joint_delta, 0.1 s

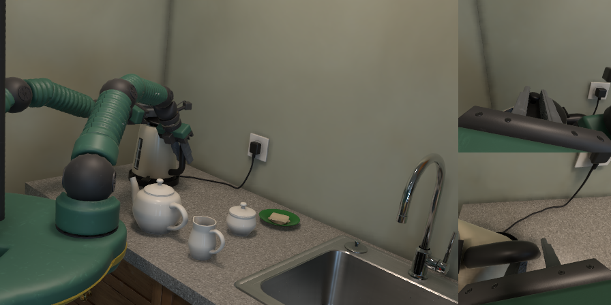R joints -9 61 -29 48 10 47 22, 763 -307 1025, 42 -30 -86, -48 -87 7, 30. L joints -16 66 18 46 -33 -17 3, 826 -191 1165, 82 -57 -8, -57 -79 -21, 23. Torso joints 673. Base. Camera -1015 -532 1589, 96 4 -28, 8 -99 12

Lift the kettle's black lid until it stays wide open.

R500501500498499502501514 L475488454504538498454477 B500500500
